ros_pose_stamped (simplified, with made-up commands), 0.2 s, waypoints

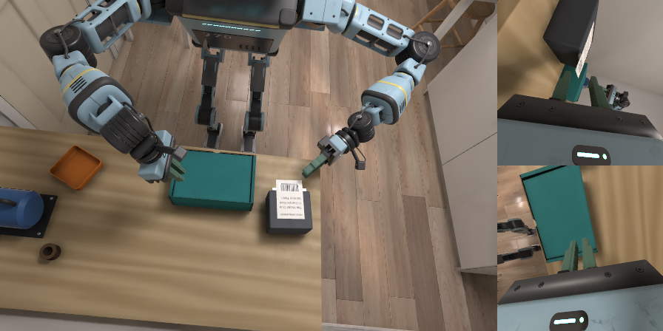R 622 -84 164, 3 39 -92, 100 0 4, 10. L 547 262 92, 66 -70 -25, 18 -18 97, 35. Base. Camera 894 60 888, -40 4 -92, -8 99 8
right_pose: {position: {x: 0.6218, y: -0.0840, z: 0.1636}, orientation: {x: -0.690, y: -0.696, z: -0.153, w: 0.128}}
right_gripper: {position: 0.0096}
left_pose: {position: {x: 0.5466, y: 0.2618, z: 0.0923}, orientation: {x: 0.736, y: 0.293, z: 0.225, w: 0.568}}
left_gripper: {position: 0.0349}
base: {forward: 0.0000, left: 0.0000, turn_left: 0.000}

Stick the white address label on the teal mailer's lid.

right_pose: {position: {x: 0.6219, y: -0.0843, z: 0.1635}, orientation: {x: -0.690, y: -0.696, z: -0.153, w: 0.128}}
right_gripper: {position: 0.0098}
left_pose: {position: {x: 0.5572, y: 0.2501, z: 0.0853}, orientation: {x: 0.737, y: 0.290, z: 0.223, w: 0.568}}
